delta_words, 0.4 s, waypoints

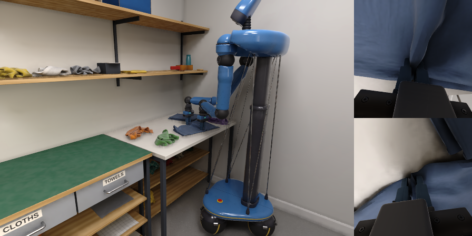R 110 566 1962, 1 100 0, 83 0 56, 15. L 227 565 1789, 0 100 0, 83 0 56, 12. Base. Camera 1383, 0 25 97, 100 -1 0

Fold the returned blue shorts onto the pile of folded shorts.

R down 3 tipaway 0 close 11 L down 3 near 1 tipaway 0 close 6
